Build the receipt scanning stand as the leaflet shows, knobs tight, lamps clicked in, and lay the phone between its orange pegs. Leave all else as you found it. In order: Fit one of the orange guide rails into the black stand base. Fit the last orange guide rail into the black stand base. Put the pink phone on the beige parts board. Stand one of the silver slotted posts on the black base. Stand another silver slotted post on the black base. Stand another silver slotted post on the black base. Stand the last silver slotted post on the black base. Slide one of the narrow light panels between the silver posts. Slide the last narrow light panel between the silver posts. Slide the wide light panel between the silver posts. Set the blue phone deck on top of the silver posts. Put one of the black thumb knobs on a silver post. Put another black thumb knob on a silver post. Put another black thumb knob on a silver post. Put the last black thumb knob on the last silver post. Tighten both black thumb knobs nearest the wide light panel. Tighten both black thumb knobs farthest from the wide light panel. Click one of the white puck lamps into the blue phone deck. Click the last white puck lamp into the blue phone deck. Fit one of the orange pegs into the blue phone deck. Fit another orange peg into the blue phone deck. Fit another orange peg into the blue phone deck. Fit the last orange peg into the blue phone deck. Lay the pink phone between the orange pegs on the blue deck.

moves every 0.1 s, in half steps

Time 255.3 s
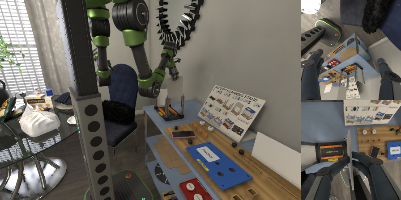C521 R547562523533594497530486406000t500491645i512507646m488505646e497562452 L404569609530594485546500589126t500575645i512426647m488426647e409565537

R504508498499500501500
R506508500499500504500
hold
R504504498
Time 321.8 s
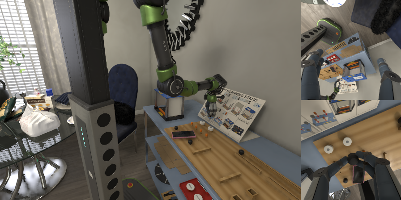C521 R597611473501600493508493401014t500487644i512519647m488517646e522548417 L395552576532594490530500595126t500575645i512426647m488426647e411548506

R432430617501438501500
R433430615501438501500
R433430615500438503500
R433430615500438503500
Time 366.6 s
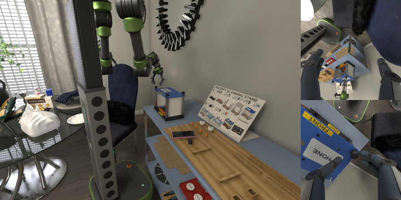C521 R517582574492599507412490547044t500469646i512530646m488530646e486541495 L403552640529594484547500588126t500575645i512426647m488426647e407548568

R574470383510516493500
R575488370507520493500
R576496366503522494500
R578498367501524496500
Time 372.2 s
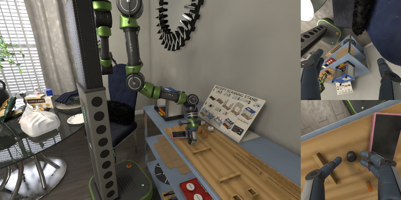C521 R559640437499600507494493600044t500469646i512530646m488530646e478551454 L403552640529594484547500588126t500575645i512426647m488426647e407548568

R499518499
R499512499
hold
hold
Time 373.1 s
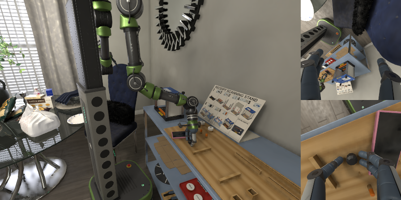C521 R559642437499600507494493600036t500473646i512526646m488527647e479551454 L403552640529594484547500588126t500575645i512426647m488426647e407548568

Rt500506500i500495500m500494500
Rt500505500i500495500m500494500
Rt500506500i500495500m500495500
Rt500506500i500495500m500495500
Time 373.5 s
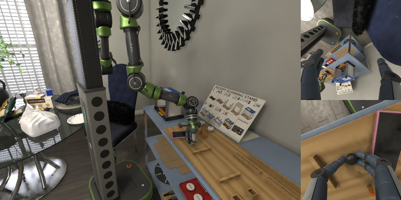C521 R559642437499600507494493600023t500480646i512520646m488521647e479551454 L403552640529594484547500588126t500575645i512426647m488426647e407548568

Rt500506500i500495500m500495500
Rt500501500i500500501m500495500
Rt500502499i500499499m500499499
Rt500512495i500491497m500492497
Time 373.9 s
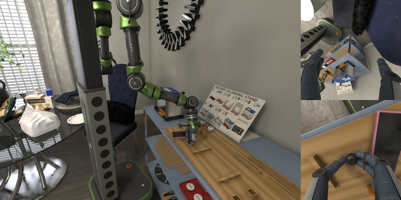C521 R559642437499600507494493600020t500482646i512519647m488518647e479551454 L403552640529594484547500588126t500575645i512426647m488426647e407548568

Rt500520491i500485494m500487494
Ri500485495m500486495
Rm500486495
Ri500485495
Rm500485495
Rt500517492i500485494
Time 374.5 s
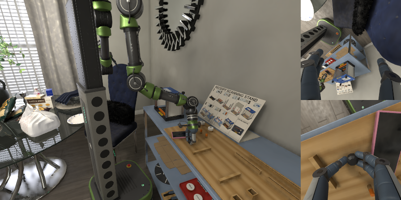C521 R559642437499600507494493600016t500485644i512518646m488518646e479551454 L403552640529594484547500588126t500575645i512426647m488426647e407548568

hold
Rt500518492i500484494m500484494
R499484504500498500500t500519492i500483494
R499454513500492500500t500519491m500483493
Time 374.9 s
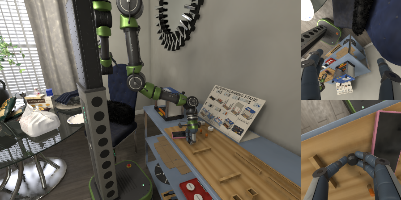C521 R559642437499600507493493600016t500485644i512518646m488518646e479551454 L403552640529594484547500588126t500575645i512426647m488426647e407548568

R497422533500482500500t500520491i500482493
R495398558500466500500m500482493
R491386580501454501500t500521490i500481493m500481493
R492380591501446501500t500523489i500480492m500480492
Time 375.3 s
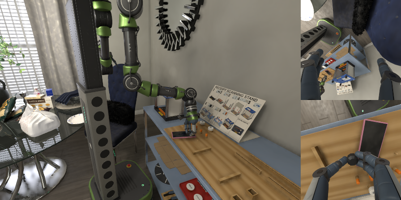C521 R559629444499600506480494598015t500485644i512518646m488517646e472551454 L403552640529594484547500588126t500575645i512426647m488426647e407548568

R490378595501444501500
R490380598501442501500
R490380598503442500500
R490380598503440500500
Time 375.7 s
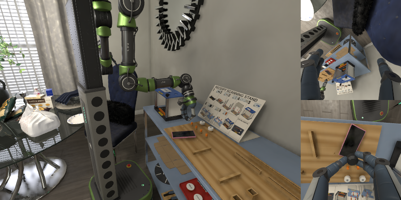C521 R557610459496600505452494587015t500485644i512518646m488517646e467550452 L403552640529594484547500588126t500575645i512426647m488426647e407548568

R492382599503440500500
R492386605501440501500
R491392612501442501500
R490400619501442501500
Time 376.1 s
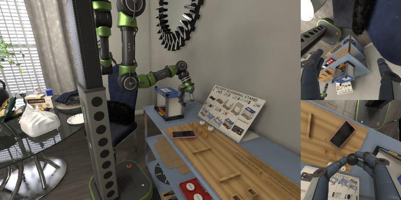C521 R556594473495600505430493571015t500485644i512518646m488517646e468550450 L403552640529594484547500588126t500575645i512426647m488426647e407548568

R488408626501442501500
R489420632501442501500
R489430638501442501500
R488442642501442501500
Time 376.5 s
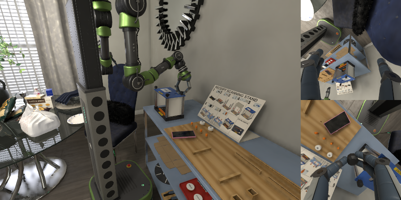C521 R555579495494600502410493543015t500485644i512518646m488517646e476551454 L403552640529594484547500588126t500575645i512426647m488426647e407548568

R486454646501442501500
R486466649501442501500
R486476652503442500500
R487486655503442500500
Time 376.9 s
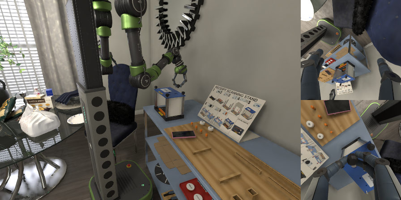C521 R553573518493600500401493513015t500485644i512518646m488517646e485550463 L403552640529594484547500588126t500575645i512426647m488426647e407548568

R487492655503442500500
R487496655503442500500
R487498655503442500500t500522489i500479491
R485498653503442500500
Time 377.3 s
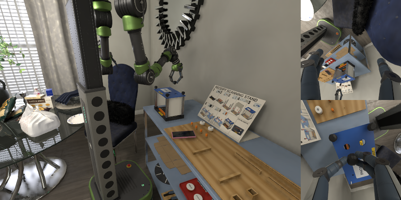C521 R551572542493600498402493482015t500485644i512518646m488517646e491548474 L403552640529594484547500588126t500575645i512426647m488426647e407548568

R485498653501442501500
R488498653501442501500
R488498653503442500500
R489500652503442500500
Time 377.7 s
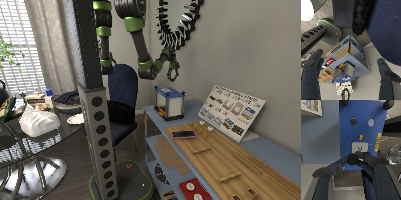C521 R549572566493600495412492453015t500485644i512518646m488517646e496542489 L403552640529594484547500588126t500575645i512426647m488426647e407548568

R489510638503446500500
R490530614503452500500
R493546581503462500500
R496552545503472500500
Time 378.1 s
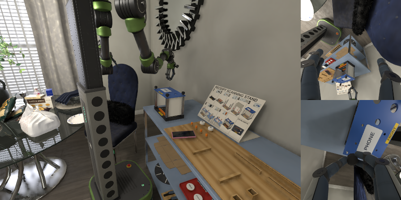C521 R547575584495600494426492433015t500485644i512518646m488517646e500535501 L403552640529594484547500588126t500575645i512426647m488426647e407548568

R498548520
R500536506503492500500
R500526500
R500516497
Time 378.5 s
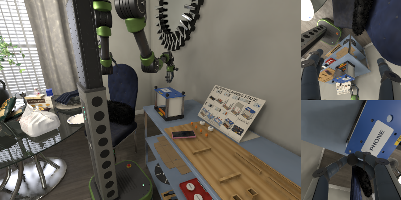C521 R547582589495600494433492426015t500485644i512518646m488517646e500535502 L403552640529594484547500588126t500575645i512426647m488426647e407548568

R500510497
hold
hold
hold
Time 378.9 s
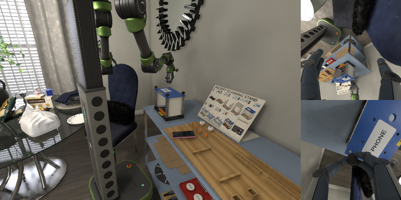C521 R547584589495600494433493426015t500485644i512518646m488517646e500535501 L403552640529594484547500588126t500575645i512426647m488426647e407548568

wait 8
R500496494
hold
hold
hold
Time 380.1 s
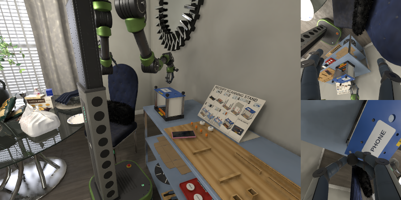C521 R547583589495600495433493426015t500485644i512518646m488517646e500535501 L403552640529594484547500588126t500575645i512426647m488426647e407548568

hold
R500510497
R500520500499500499500t500522490m500480491
R500526500
R500526500
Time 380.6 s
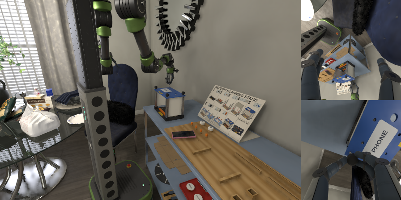C521 R547586589495600494433492426015t500485644i512517646m488517646e500535501 L403552640529594484547500588126t500575645i512426647m488426647e407548568

R500522497
R500518497
R500516497
R500514497
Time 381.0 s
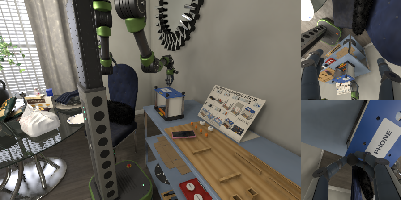C521 R547589589496600494433492426015t500485645i512517646m488517646e500535501 L403552640529594484547500588126t500575645i512426647m488426647e407548568

R500512497
R498512496
R498510496
R498510496
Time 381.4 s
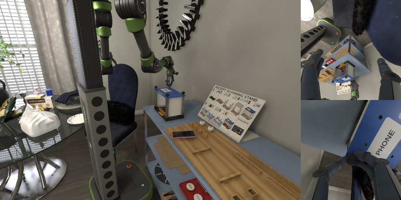C521 R547591589496600494433492426015t500485645i512517646m488517646e500535501 L403552640529594484547500588126t500575645i512426647m488426647e407548568

hold
hold
hold
R500500497500516500500
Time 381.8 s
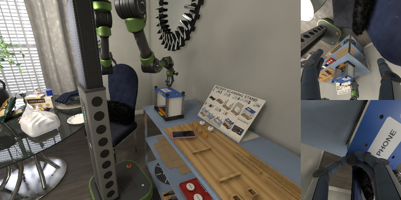C521 R547592589496600494433493426015t500485645i512517646m488517646e500535501 L403552640529594484547500588126t500575645i512426647m488426647e407548568

R501500496500536500500
R501500496500574500500
R501500493500608500500
R501500493500634500500
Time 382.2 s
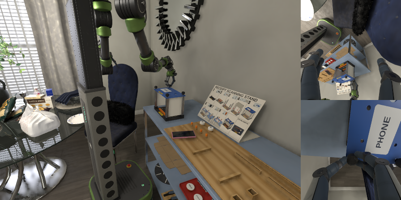C521 R547592588493600496410492457015t500485645i512517646m488517646e500534503 L403552640529594484547500588126t500575645i512426647m488426647e407548568

R501500493499646499500
R501500493499646499500
R503500491497636497500
R501500493497598497500
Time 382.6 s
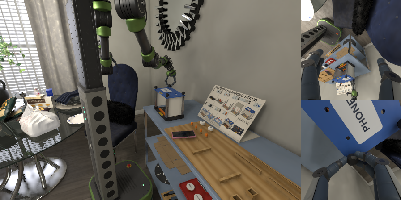C521 R548592588492600502405492530015t500485644i512517646m488517646e501527512 L403552640529594484547500588126t500575645i512426647m488426647e407548568

R501500493499558499500
hold
hold
R498500496
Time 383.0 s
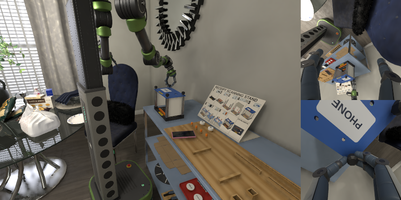C521 R548592588493600503411492546015t500485645i512517646m488517646e503524515 L403552640529594484547500588126t500575645i512426647m488426647e407548568

hold
Rt500517493i500484493m500485494
Rt500506498i500494498m500495498
Rt500499500i500501500m500501500
Rt500498500i500502500m500502500
Rt500497500i500503500m500503500
Rt500496500i500503500m500504500
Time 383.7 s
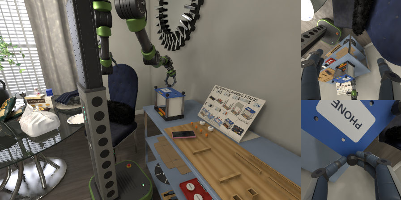C521 R548592588493600502411492546021t500482645i512520646m488520646e503524515 L403552640529594484547500588126t500575645i512426647m488426647e407548568

Rt500487500i500511500m500512500
Rt500489500m500510500
Ri500506500m500506500
hold
hold
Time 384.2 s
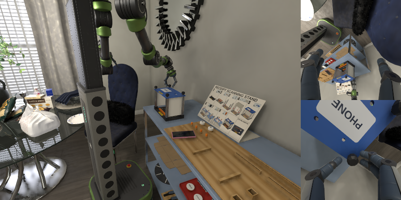C521 R548592588492600502411492546043t500470645i512530646m488530646e503524515 L403552640529594484547500588126t500575645i512426647m488426647e407548568

hold
R500474497
R500450497
R500438497
R498442496
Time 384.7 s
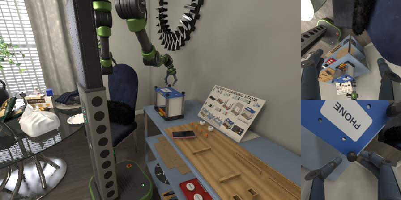C521 R548587588493600503411492546043t500470645i512530646m488530646e502524515 L403552640529594484547500588126t500575645i512426647m488426647e407548568

R498460496
hold
hold
hold
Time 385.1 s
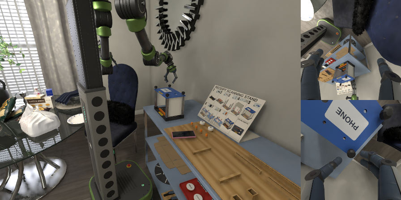C521 R548583588493600502411492546043t500470645i512530646m488530646e502524514 L403552640529594484547500588126t500575645i512426647m488426647e407548568

hold
hold
B492495495
B479488486
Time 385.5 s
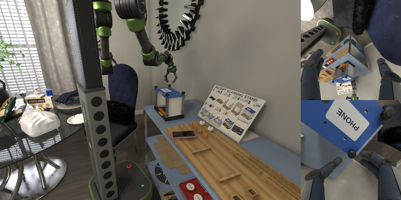C521 R548583586492600502412492546043t500470645i512530646m488530646e502524513 L404553639529594484548501588126t500575645i512426647m488426647e407548567

B465479476
B457474470
B454472468
B457475471
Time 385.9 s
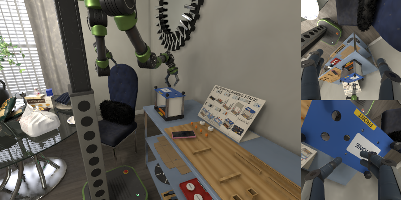C521 R546582555493600504416492554043t500470645i512530646m488530646e495525490 L407551620528594482555500584126t500575645i512426647m488426647e404548551

B467480477
B481489486
hold
hold
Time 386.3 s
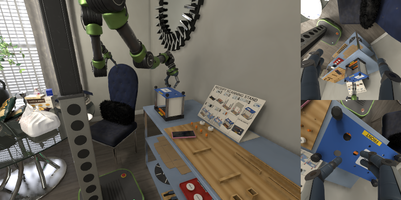C521 R544582544493600504418492556043t500470645i512530646m488530646e490524478 L407551614527594481558500582126t500575645i512426647m488426647e402548543

hold
hold
hold
hold
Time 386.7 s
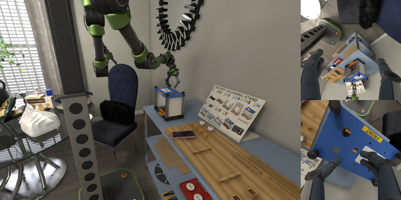C521 R545582546493600503418492556043t500470645i512530646m488530646e491525478 L408552616527594481558500582126t500575645i512426647m488426647e403548543

hold
hold
hold
hold
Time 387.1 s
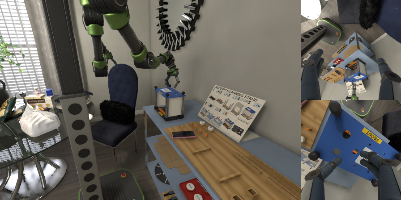C521 R545582545493600503418492556043t500470645i512530646m488530646e491524478 L408552616527594481558500582126t500575645i512426647m488426647e402548543

hold
hold
hold
hold
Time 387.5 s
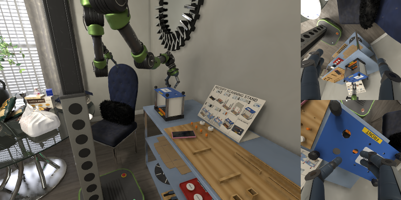C521 R545582545493600503418492556043t500470645i512530646m488530646e491524478 L408552615527594481558500582126t500575645i512426647m488426647e403548543

R512494487501482501500t500502500i500499500m500499500 L529504492500506503500t500492500i500509500m500509500
R528490479503462503500t500510498i500493499m500493499 L565510487502510504500t500488500i500512500m500512500
R544484465503440506500t500502500i500499500m500499500 L604516480502518507500t500489500i500511500m500511500
R555482456503428506500t500511497i500491498m500491498 L628518472502522510500t500489500i500511500m500511500
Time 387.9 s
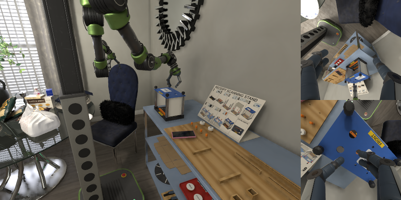C521 R549581542490599503409490539034t500475644i512526646m488526646e491526475 L418554614524595480562501578107t500563646i512439647m488439647e405549541

R561478450504420507500t500497501i500500501m500500501 L639520469502524510500t500489500i500511500m500511500
R562478448503416506500m500501501 L643520467503526511500t500489500i500511500m500511500
R561476450503416506500t500494502 L643522467505526510500t500489500i500511500m500511500
R558476453502418507500 L643522467505528510500t500489500i500511500m500511500
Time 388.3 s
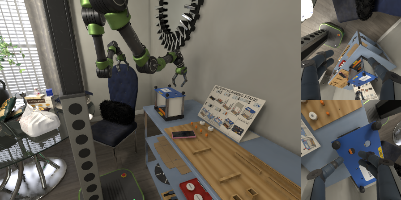C521 R557578536486599499401486502035t500473645i512526647m488526646e494530469 L437557610515596478571505570083t500551646i512451647m488451647e410549538

R554478457500424506500 L645522468505526510500t500489500i500511500m500511500
R547484462500434506500 L645522468505526510500t500489500i500511500m500511500
R536498471500452503500 L646522467505526510500t500489500i500512500m500512500
R523512478501468501500 L646522467506526508500t500488500i500512500m500512500
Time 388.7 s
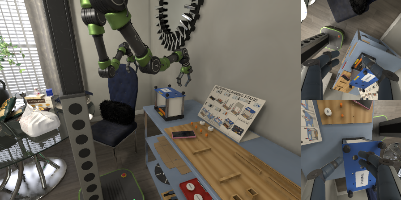C521 R565576530484599494408483466036t500473645i512526647m488526646e498530465 L459561606506597479580508560056t500537646i512464647m488464647e415549538

R512520487 L645522466506526508500t500496499i500503499m500503499
R503520491 L645522466506526508500t500487497i500510498m500510498
R500514494 L645522468506528508500t500496499i500503499m500503499
R497510497 L646522467506528508500t500488497i500510498m500510498
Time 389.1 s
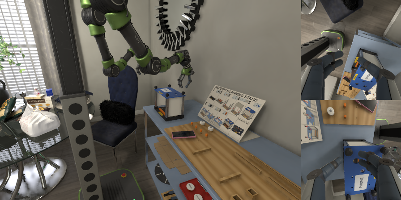C521 R566579529485599493410483459036t500473645i512526647m488526646e499530464 L484565601497598481588511546035t500525644i512474646m488474646e423548541

L646522467507526507500t500502501i500499501m500499501
L646522467507526507500i500498501m500498501
L645522466509526505500i500497501m500497501
R498500496 L645520466509526508500
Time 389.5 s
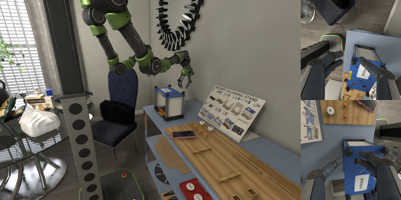C521 R566580529485599493410483459036t500473645i512526647m488526646e499530464 L507569596490598486593514534036t500527645i512474646m488474646e434544544

L645520466510528507500
L645520466510528507500
L643522467509526505500
L639520469509526505500
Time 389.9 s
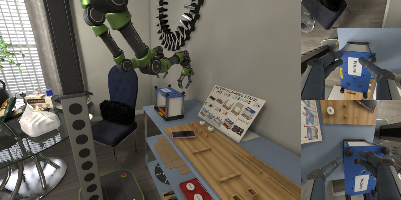C521 R566580529485599493410483459036t500473645i512526647m488526646e498530464 L526572592484598491596517522036t500527645i512474646m488474646e449538547

L626518470509522505500
L608518475507520504500
L576522481506514503500
L546528489503510500500
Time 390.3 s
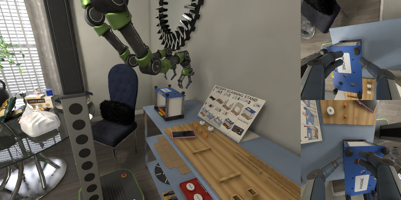C521 R566580529484599493410483459036t500473645i512526647m488526646e498531464 L545575589480598497597520512036t500527645i512474646m488474646e462530548

L521528492
L507522496
L500516497
R499498499 L499510499501500499500
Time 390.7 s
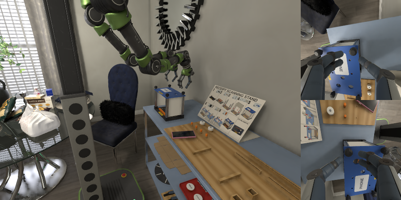C521 R566580529484599493410483459036t500473645i512526647m488526646e498531464 L548580588481598498598520510036t500527645i512474646m488474646e464528548

L499506499
hold
hold
hold
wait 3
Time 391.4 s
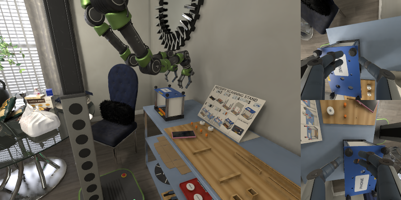C521 R566580529484599493410483459036t500473645i512526647m488526646e498530464 L548580588481598498598519510036t500527645i512474646m488474646e463529548

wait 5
L497498500
hold
hold
R499508499500498500500t500502500i500498500m500499500 L497506497t500498500i500501500m500501500
R499518499t500507498i500495499m500495499 L496516499500498500500t500492498i500506499m500506499
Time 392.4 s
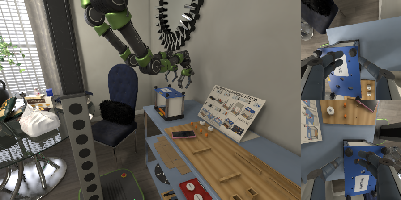C521 R566581529484599493410483459034t500474645i512525647m488526646e498530464 L548581588481598498598519510035t500526645i512474646m488474646e463529548

R499530499t500502500i500498500m500498500 L496528499t500497500i500502500m500502500
R499538499i500501500 L496538499t500492498i500507499m500507499
R499542499t500498501i500502500 L497542497t500503501i500498501m500498501
R497540497i500501500m500501500 L497540497t500504501
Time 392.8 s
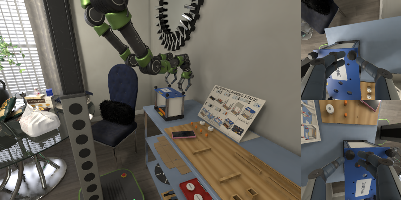C521 R566586529484598493411483459032t500475645i512524646m488524646e498530464 L547587589481598498597520511027t500522644i512478646m488478646e463529548

R497534497500500500500 L499534499
R497526497 L499526499
R497518497 L499516499
R499510499 L497510497
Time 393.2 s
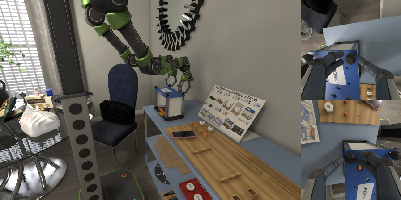C521 R566591529484598493411482459032t500475645i512524646m488524646e498530464 L547591589481598498598519511033t500525645i512475647m488475647e463529548

hold
hold
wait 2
Rt500505500i500496500m500496500 Lt500496500i500505500m500505500
hold
